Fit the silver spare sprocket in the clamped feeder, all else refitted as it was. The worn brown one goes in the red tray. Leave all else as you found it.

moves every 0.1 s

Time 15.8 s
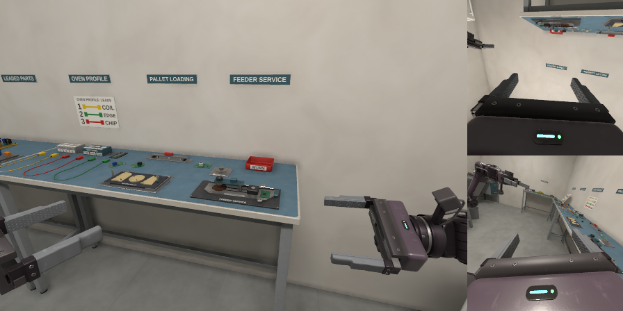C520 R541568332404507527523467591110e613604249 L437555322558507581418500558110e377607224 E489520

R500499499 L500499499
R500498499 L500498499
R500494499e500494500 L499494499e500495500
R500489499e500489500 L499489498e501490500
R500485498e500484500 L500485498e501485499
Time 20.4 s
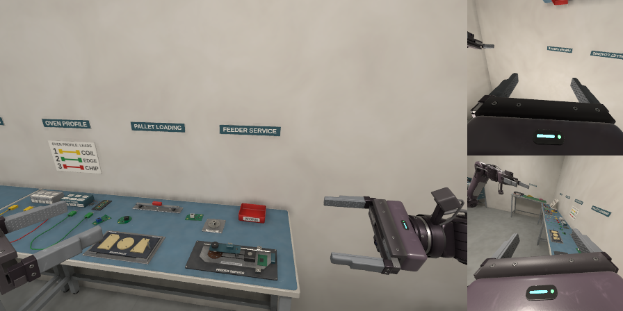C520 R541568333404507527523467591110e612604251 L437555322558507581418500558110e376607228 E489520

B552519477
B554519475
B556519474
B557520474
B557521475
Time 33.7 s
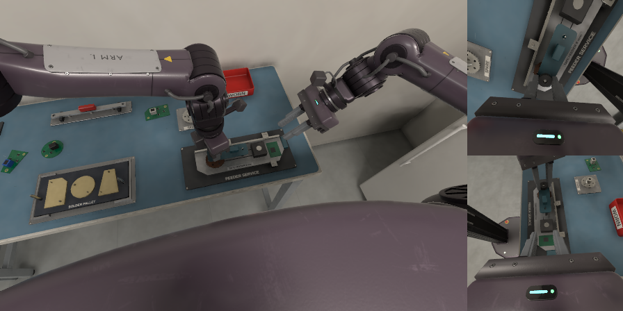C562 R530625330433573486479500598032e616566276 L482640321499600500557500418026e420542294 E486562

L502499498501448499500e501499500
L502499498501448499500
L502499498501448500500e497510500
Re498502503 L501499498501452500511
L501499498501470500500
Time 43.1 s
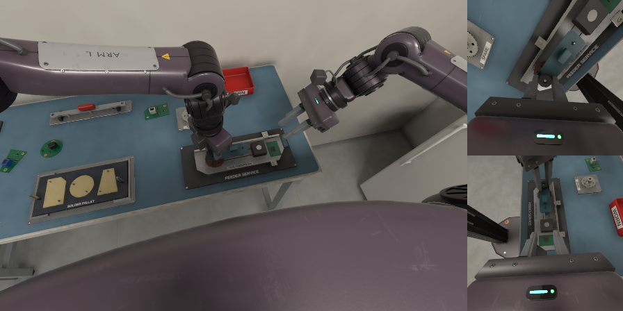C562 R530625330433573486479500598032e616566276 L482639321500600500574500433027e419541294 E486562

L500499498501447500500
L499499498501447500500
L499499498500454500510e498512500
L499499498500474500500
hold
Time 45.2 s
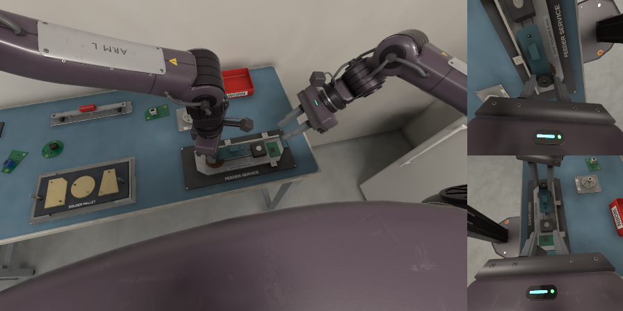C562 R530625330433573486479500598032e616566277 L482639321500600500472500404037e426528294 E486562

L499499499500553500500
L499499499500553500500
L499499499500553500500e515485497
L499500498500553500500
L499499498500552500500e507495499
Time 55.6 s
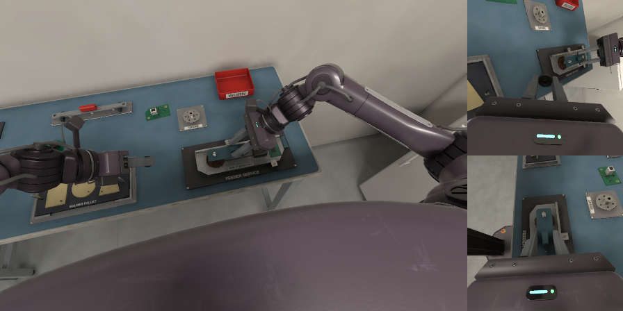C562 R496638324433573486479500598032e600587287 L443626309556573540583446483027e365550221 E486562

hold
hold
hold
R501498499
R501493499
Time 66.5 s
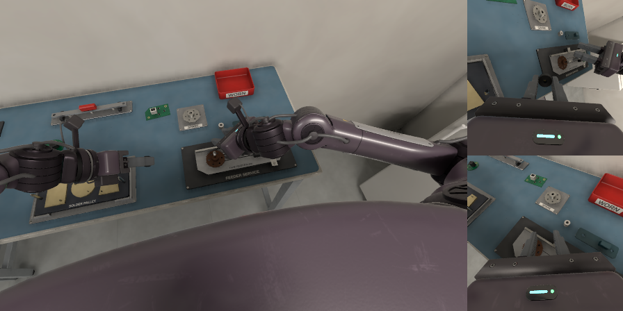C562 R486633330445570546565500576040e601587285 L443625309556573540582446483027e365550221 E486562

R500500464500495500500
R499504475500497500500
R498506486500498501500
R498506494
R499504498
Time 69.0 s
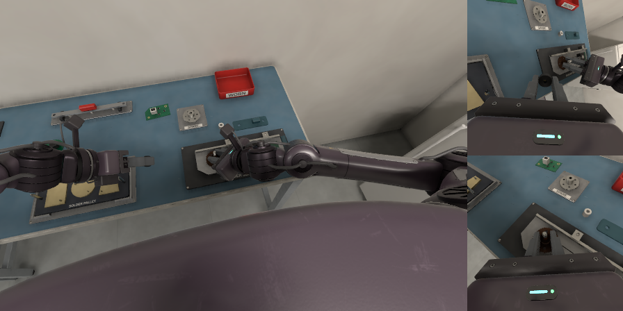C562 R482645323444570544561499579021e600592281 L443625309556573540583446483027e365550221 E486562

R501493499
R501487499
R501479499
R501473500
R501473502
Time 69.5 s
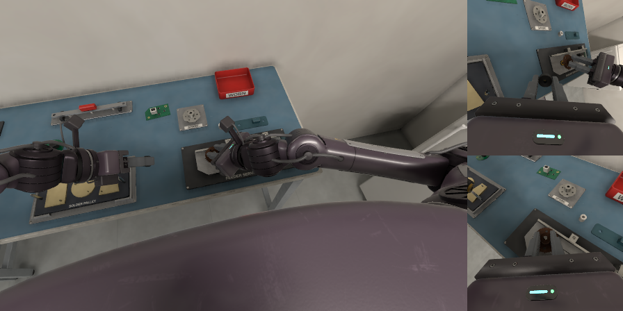C562 R482636323444570544561499579021e601590283 L443625309556573540582446483027e365550221 E486562

R502478507500501500500
R504485521500503501500e495500506
R507492534500504501500
R509498543500506500500
R509502547500507500500
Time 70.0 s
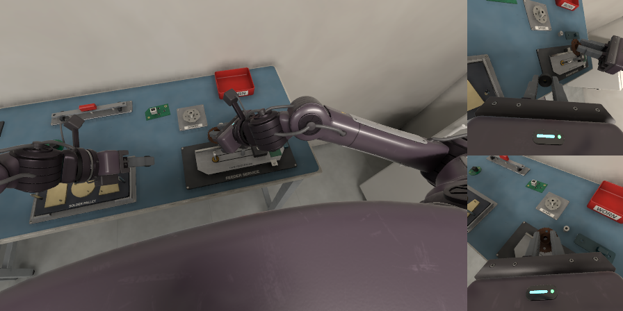C562 R484630334445570547565500576021e598589287 L443625309556573540583446483027e365550221 E486562

R509503548500507500500
R510503548501508500500
R510503549501509500500
R510504548500509500500
R510503548500508500500
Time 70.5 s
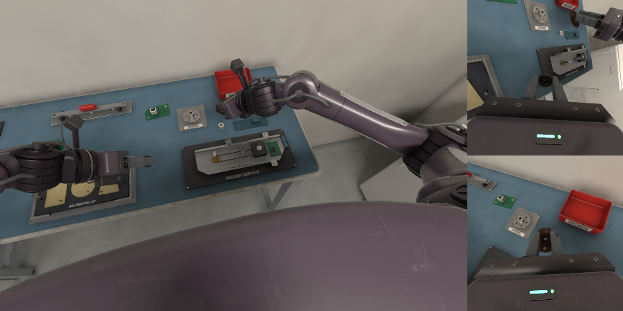C562 R489632362453570554576500565021e592590293 L443625309556573540583446483027e365550221 E486562

R510503548501508500500
R510503548501508500500
R510503547500508500500
R510504544500507500500
R509506540501505500500
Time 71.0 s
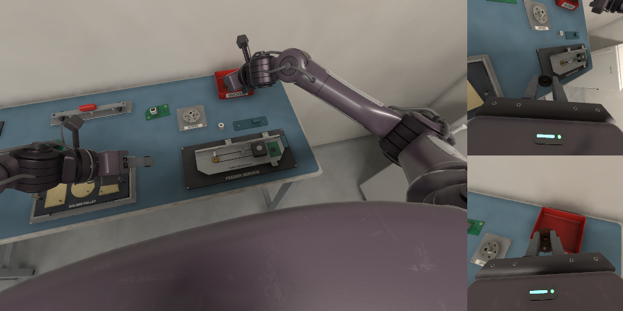C562 R495635391463570561585500552021e582590301 L443625309556573540583446483027e365550221 E486562

R507507530501504500500
R505507519
R503506509
R501504502500501500500
R501502499
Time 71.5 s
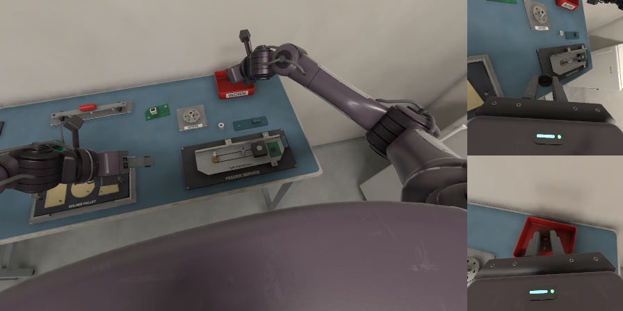C562 R497639401465570563587500549021e577589304 L443625309556573540583446483027e365550220 E486562

hold
hold
hold
R501505500
R501512501
R500517500
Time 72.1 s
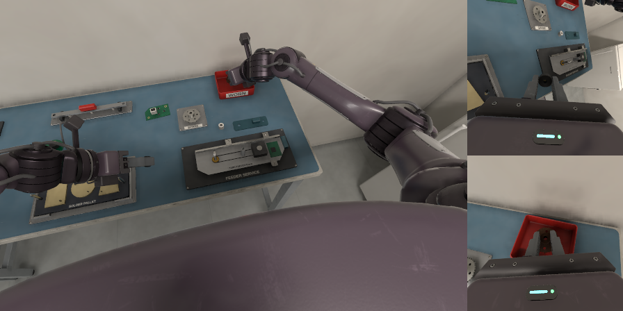C562 R498642402466570563588500548021e577590304 L443625309556573540583446483027e365550221 E486562

R500518500
R500513500
R501508500501500500515
hold
hold
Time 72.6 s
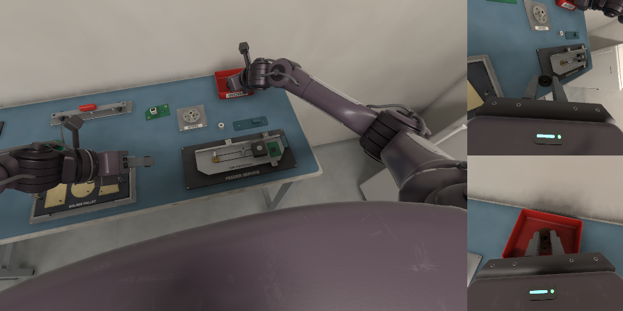C562 R498649402466569563587499548026e575591303 L443625309556573540582446483027e365550221 E486562

hold
R501499499
R501493499
R500486498
R496476493500498500500
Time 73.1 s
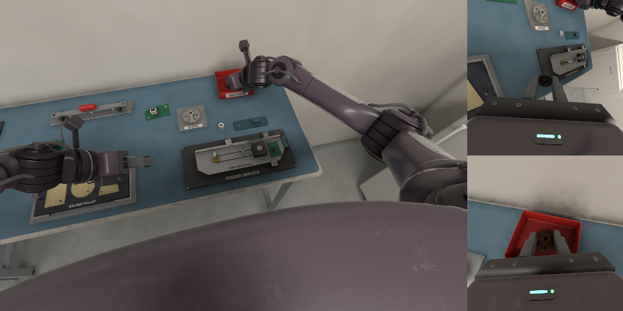C562 R498647402466569563588499548036e576591303 L443625309556573540582446483027e365550221 E486562

R491470487500495500500
R482474476500494500500e501500500
R473483466499493500500
R469493461499491500500
R468497460500490500504
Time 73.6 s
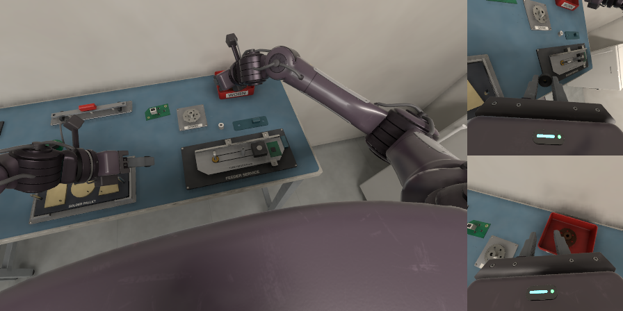C562 R486635388458570558581499559036e578591302 L443625309556573540582446483027e365550221 E486562

R468500459500491500500
R468500459499491500500
R469501461499492500500
R471503465500493500500
R477505475500495500500
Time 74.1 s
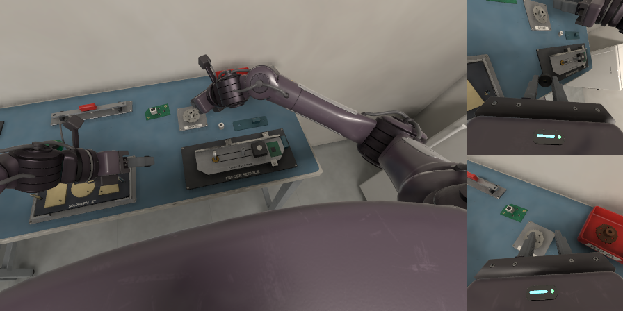C562 R469636369450570551571500570040e574594301 L443625309556573540582446483027e365550221 E486562

R485506484500497500500
R492506492500498501500
R497505497
R500502500
hold
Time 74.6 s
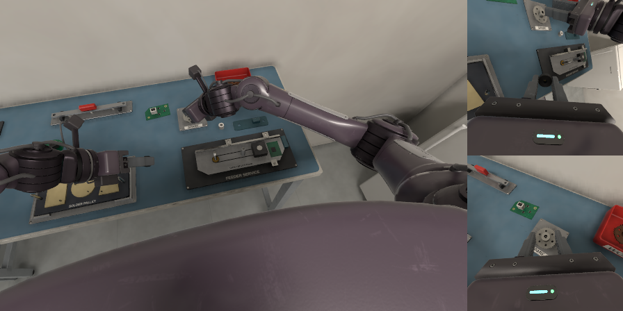C562 R463639363448570548568500573040e572596301 L443625309556573540582446483027e365550221 E486562

hold
R500504501
R498510503500500499500
R496514503
R496515503
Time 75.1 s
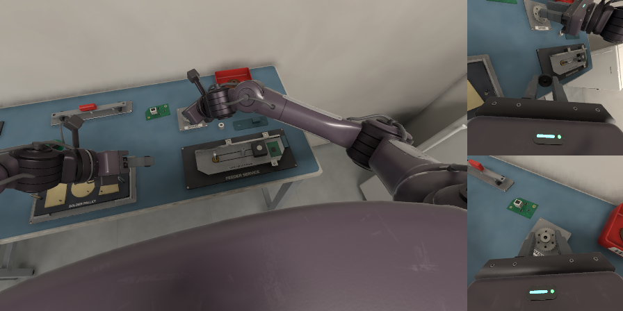C562 R461644365448571548568499573040e570596301 L443625309556573540582446483027e365550221 E486562

R498511502
R499506501
R500502501
hold
R501499499
R501499499500500500460
hold
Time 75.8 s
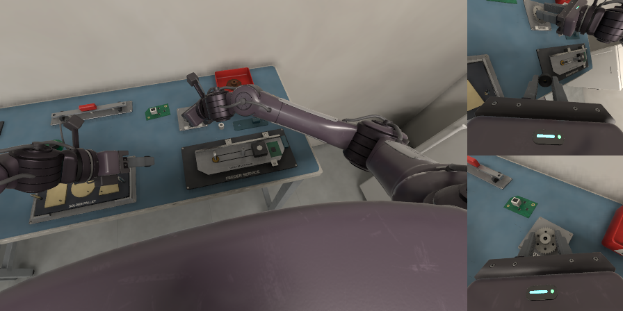C562 R460647366449571548568499573040e569597301 L443625309556573540582446483027e365550221 E486562

hold
hold
hold
hold
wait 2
R501498499
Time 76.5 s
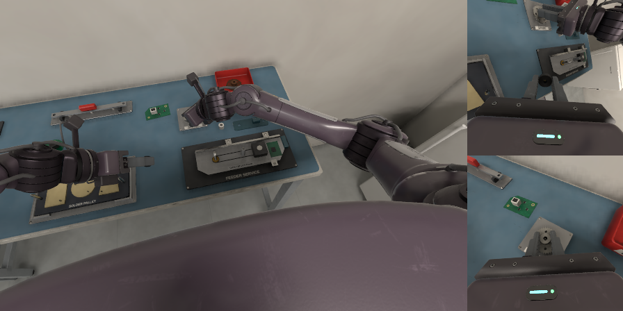C562 R460647366449571548568499573021e568597301 L443625309556573540582446483027e365550221 E486562

R501493499e498501499
R502486499
R503476494
R507468489500499500500
R513470477500498500500
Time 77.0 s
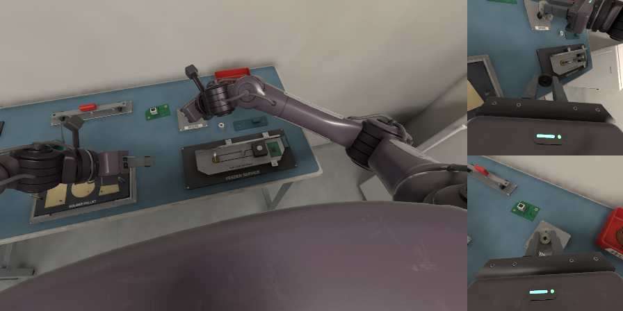C562 R461639364448571548568499574021e571596301 L443625309556573540582446483027e365550221 E486562

R519477467500498500500
R522486460500497500500
R523493456499497500500
R524496455499498500500
R524498456500498500500
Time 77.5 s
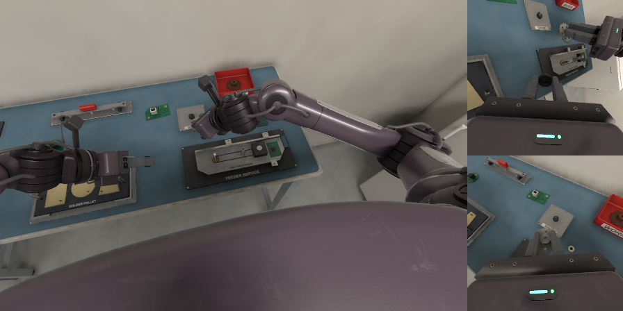C562 R471630344446571546564500577021e585594295 L443625309556573540582446483027e365550221 E486562

R522499458500497500500e529496480
R520501461
R516503470500499500500
R511505480500499500500
R506506490
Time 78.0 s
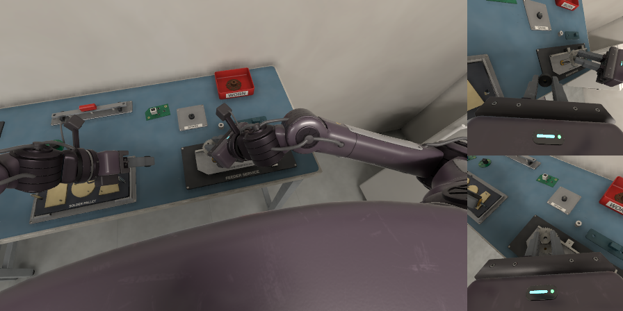C562 R481631324445571544562499579021e598591286 L443625309556573540583446483027e365550221 E486562

R502506496
R501503498
hold
hold
R501500499
R501501499
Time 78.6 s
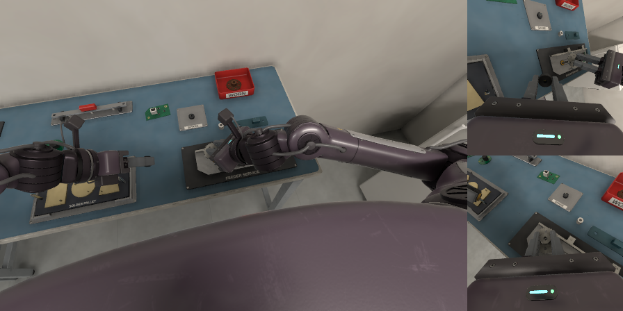C562 R482633323445571543561500579021e599591284 L443625309556573540583446483027e365550221 E486562

R500503500
R500504500
R500504499
R501504499
R501504499
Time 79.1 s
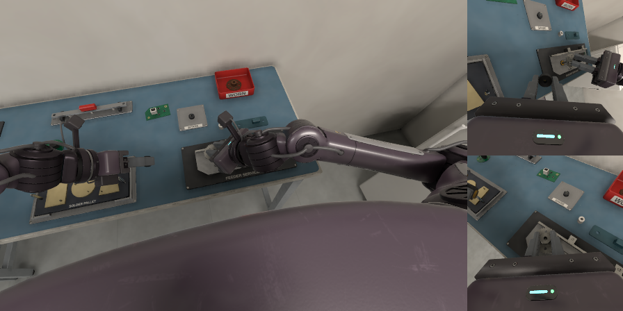C562 R482635323445571543561499579021e599591284 L443625309556573540582446483027e365550221 E486562

R501505499
R501505499
R501504499
R501505499
R500505499
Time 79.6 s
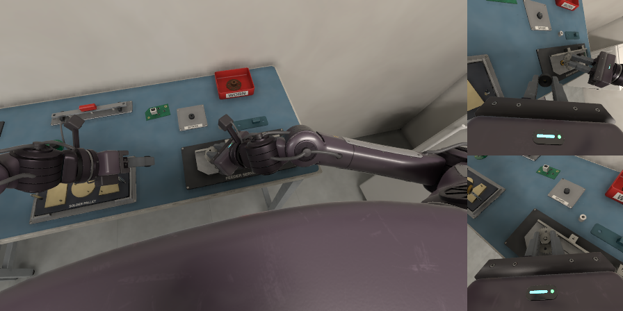C562 R482638323445571543561500579021e600592283 L443625309556573540583446483027e365550221 E486562

R500504499
R501504499
R501504499
R501504499
R501505499
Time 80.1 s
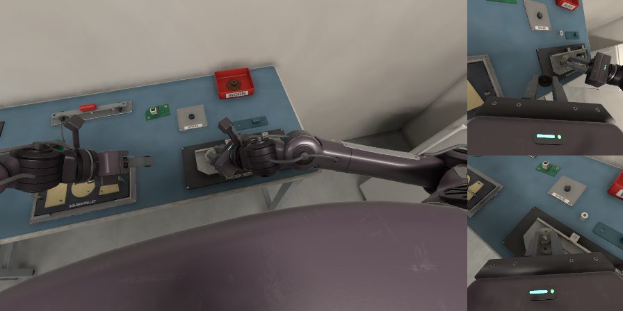C562 R482641323445571543561500579021e600592282 L443625309556573540583446483027e365550221 E486562

R501505499
R501504499
R501505499
R500505499
R500504499
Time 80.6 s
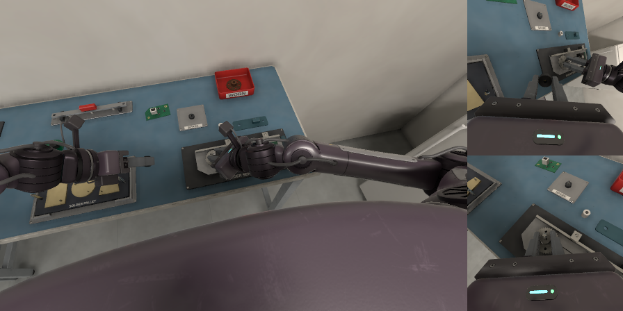C562 R482644323445571543561500579021e599593282 L443625309556573540583446483027e365550221 E486562

R501504499
hold
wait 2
R501500499500500500515
hold
hold
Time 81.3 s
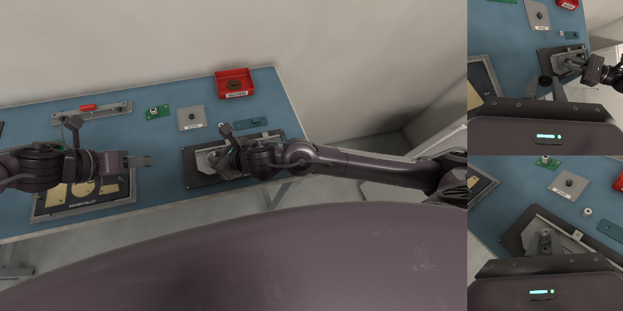C562 R482645323445571543561500579026e599593281 L443625309556573540583446483027e365550221 E486562

hold
hold
hold
R500496499
R501489499
R502482504500501501500
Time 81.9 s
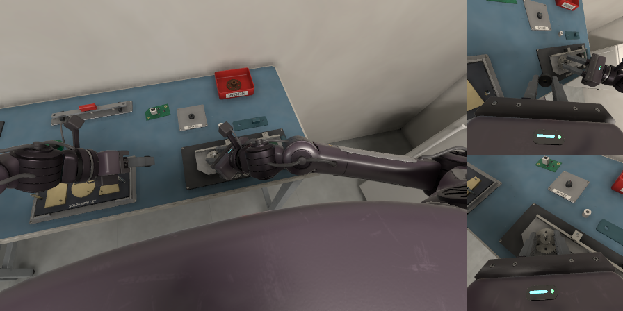C562 R482643323445571543561500579036e600593282 L443625309556573540582446483027e365550221 E486562

R503476511500503500500
R506479524500505500500
R509489538499507500500
R511501545499509499500
R511509546500509499500
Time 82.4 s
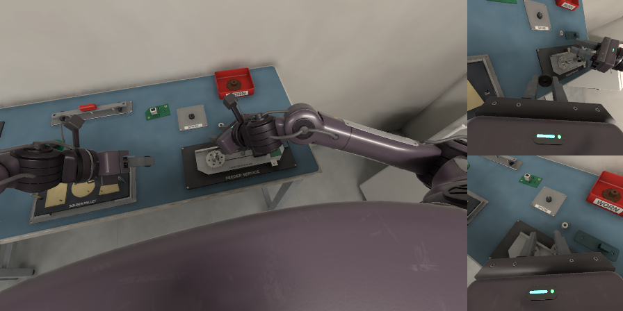C562 R486636339450572549570500572036e597591287 L443625309556573540583446483027e365550221 E486562

R508511539500507500500
R505511527500505500500
R502510516
R501508507500501500500
R501504503
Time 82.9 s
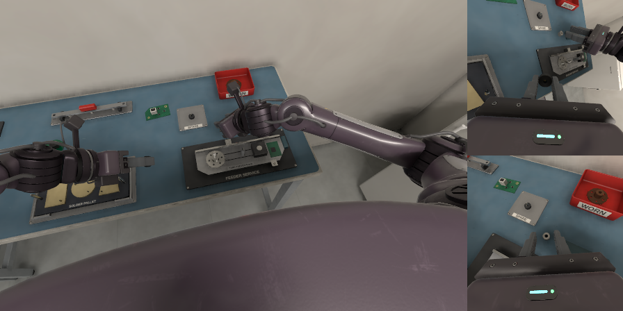C562 R488642353454572552575500566036e594593289 L443625309556573540583446483027e365550221 E486562

hold
hold
hold
R499505500
R498510502
R497514504500501500500
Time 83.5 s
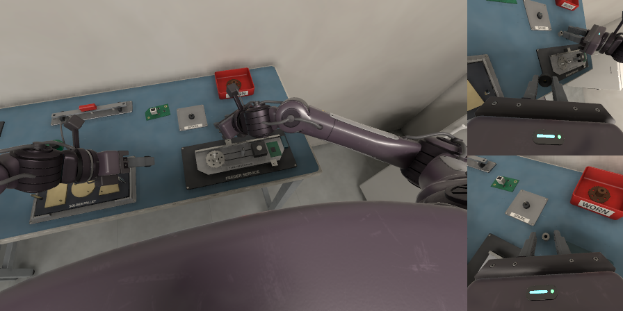C562 R487644353454572552575500566036e593593289 L443625309556573540583446483027e365550221 E486562

R497515504
R497512502
R498507501
hold
hold
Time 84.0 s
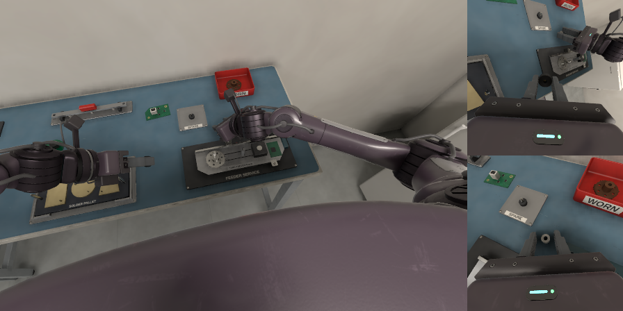C562 R486651355455572552576500565036e590595289 L443625309556573540582446483027e365550221 E486562

R501499499500500500464
hold
hold
hold
hold
hold
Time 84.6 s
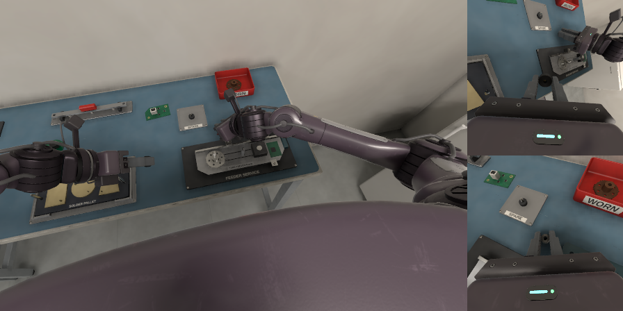C562 R486651355455572552576500565017e590595289 L443625309556573540583446483027e365550221 E486562

R501498499
R501492499
R501485498500499500500
R500474489500497500500
R498466479500495500500
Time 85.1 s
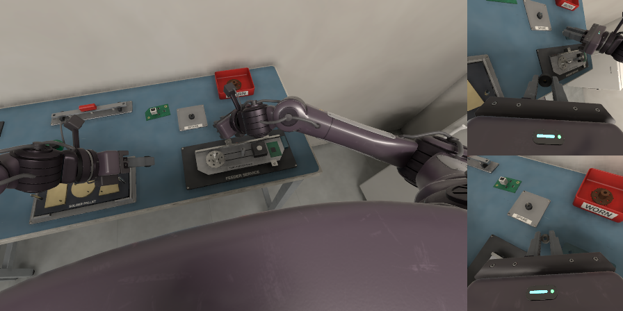C562 R485642352453572551574500567017e592594290 L443625309556573540582446483027e365550221 E486562

R497468466500493500500
R496476455500492500500
R495484450500492500500
R495490452500492500500e506502491
R496496462500494500500
